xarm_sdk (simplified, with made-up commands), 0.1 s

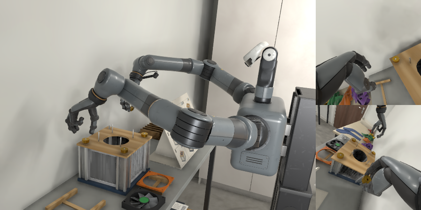R 631 -54 265, -1 0 -100, 23 97 0, 20, tips 17 27 123, 25 65 125, 6 61 125, -14 43 56. L 640 321 283, 0 0 -100, -99 -13 0, 44, tips 17 -17 123, 26 -77 124, 6 -77 125, -13 -40 67. Base. Camera 61 1182 697, 32 -90 -29, -94 -35 6
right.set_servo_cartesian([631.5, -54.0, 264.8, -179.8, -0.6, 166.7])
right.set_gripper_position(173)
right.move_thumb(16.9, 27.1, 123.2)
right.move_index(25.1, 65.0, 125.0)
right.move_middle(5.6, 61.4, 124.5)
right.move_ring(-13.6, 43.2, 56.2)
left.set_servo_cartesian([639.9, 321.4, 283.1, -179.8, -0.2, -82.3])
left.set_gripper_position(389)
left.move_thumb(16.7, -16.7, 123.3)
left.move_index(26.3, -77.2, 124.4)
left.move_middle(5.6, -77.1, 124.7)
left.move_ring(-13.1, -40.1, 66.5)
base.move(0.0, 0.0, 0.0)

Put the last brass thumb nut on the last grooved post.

right.set_servo_cartesian([659.3, -12.1, 247.2, -179.9, 0.1, 164.4])
right.set_gripper_position(45)
right.move_thumb(19.5, 45.8, 117.4)
right.move_index(24.1, 53.8, 121.7)
right.move_middle(5.6, 54.0, 121.4)
right.move_ring(-13.4, 42.6, 56.5)
left.set_servo_cartesian([639.7, 321.2, 283.2, -179.8, -0.3, -82.3])
left.move_thumb(16.8, -16.9, 123.3)
left.move_index(25.8, -77.3, 124.4)
left.move_middle(5.6, -76.6, 124.7)
left.move_ring(-13.3, -40.2, 66.1)
